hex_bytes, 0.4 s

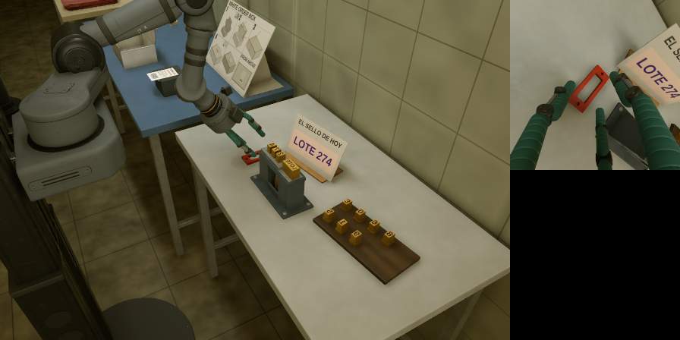R -30 739 1045, 52 81 27, 72 -59 38, 67. Base. Camera 1601, -2 63 78, 100 3 0

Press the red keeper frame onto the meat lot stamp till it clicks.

7FA80682D8038187F4795800800800
